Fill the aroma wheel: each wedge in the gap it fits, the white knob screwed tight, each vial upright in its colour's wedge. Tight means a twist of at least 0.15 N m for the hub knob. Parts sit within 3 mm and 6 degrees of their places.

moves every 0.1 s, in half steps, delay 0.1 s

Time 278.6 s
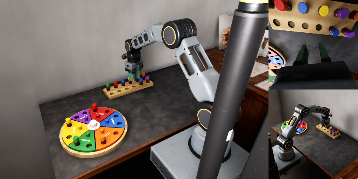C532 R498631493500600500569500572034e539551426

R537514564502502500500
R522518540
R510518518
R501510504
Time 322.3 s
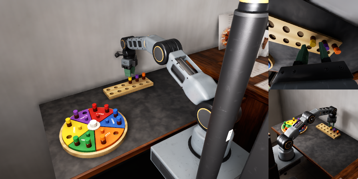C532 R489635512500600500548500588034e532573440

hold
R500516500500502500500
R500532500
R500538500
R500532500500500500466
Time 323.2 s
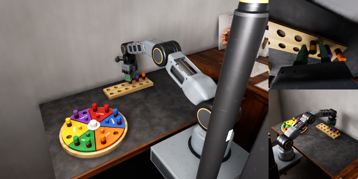C532 R489643512500600500549500587032e532575441

hold
hold
hold
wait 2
R500484500
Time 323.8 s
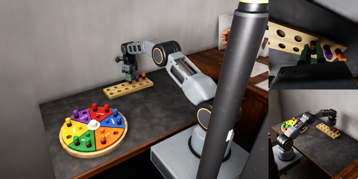C532 R489643512500600500549500587019e532575441

R498466498
R492440487
R482422471
R468426443500498498500
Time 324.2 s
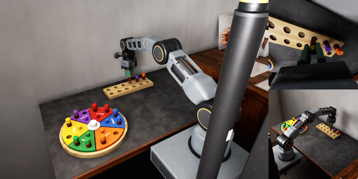C532 R488634510500600500549500587019e532572439

R457444421500496498500
R449470407498496500500
R447490405498496500500
R447500405498496500500
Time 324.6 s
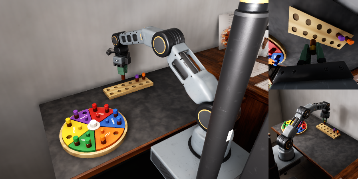C532 R479624492500600500547500588019e530559429

R446498403500496500500
R446498403500496502500
R446500403498494502500
R447500405498494500500
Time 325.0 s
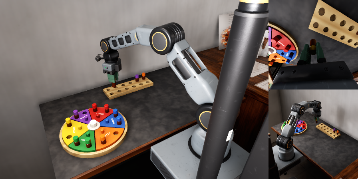C532 R467624471500600500544500590019e528552418

R447500405500496500500
R445498405500496500500
R446500403498496500500
R448500403498496500500
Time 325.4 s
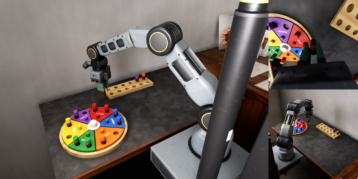C532 R455624451500600500541500591019e524549408

R448500403500496502500
R445500405500496502500
R445500405498494500500
R447500405
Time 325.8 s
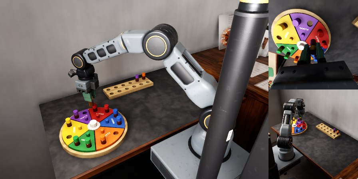C532 R444624429500600500538500592019e519549400

R447502405500496500500
R445506405500496502500
R447516407500496502500
R454536418500496500500
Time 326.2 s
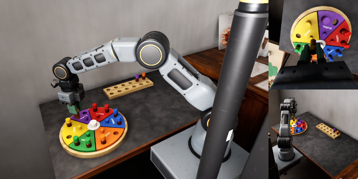C532 R432625409500600500535500594019e513553392

R463554434498496500500
R478550458
R490534482
R499516496
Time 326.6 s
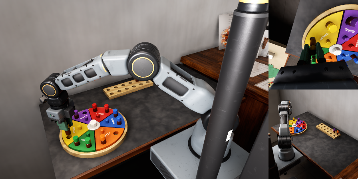C532 R425634396500600499533501594019e506560387

R500506500
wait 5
R502500500
hold
hold
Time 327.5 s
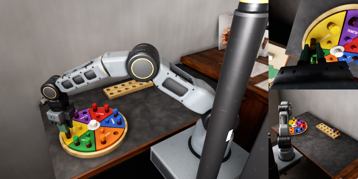C532 R425636396500600499533501594019e505560387

hold
R500504500502500500500
R502508500
R502514500502500500500
R500514500
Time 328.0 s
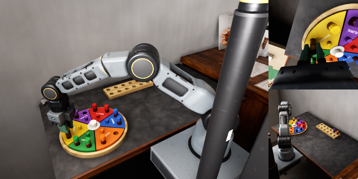C532 R426637396500600500533500594019e505560386

R500516500
R500520500
R500514500
R500508500
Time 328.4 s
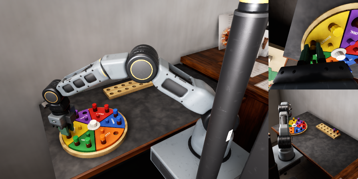C532 R425640396500600500533500594019e505562386

R500504500
hold
hold
R502500500500500500515
R502500500500500500510
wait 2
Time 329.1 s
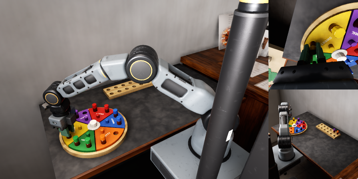C532 R426642396500600500533500594019e504562386

hold
hold
hold
hold
R500484500
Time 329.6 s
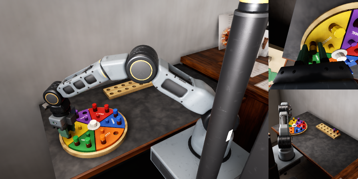C532 R426642396500600500533500594029e504562386

R500468502
R508452513
R518450529500500500505
R532464553
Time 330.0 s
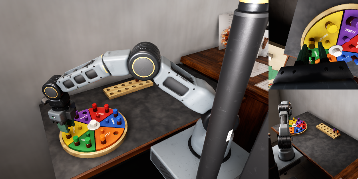C532 R427634398500600500533500594029e506559387

R547484576
R555496589500502500500
R557498591
R557500591500502498500
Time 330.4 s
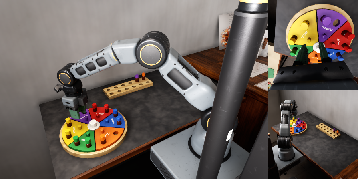C532 R437631414499600500534500594034e513553393

R559500594500502498500
R559500594500502500500
R557498593500502500500
R557500591500502500500
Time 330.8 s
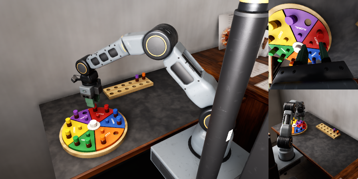C532 R449631435499600500535500594034e520549400

R559500592
R559500594500502500500
R557500593
R557500593500502498500
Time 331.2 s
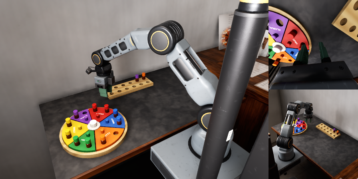C532 R462631455499600499536501593034e525548409

R557500591
R557500593502502500500
R557500593
R559500592500504500500
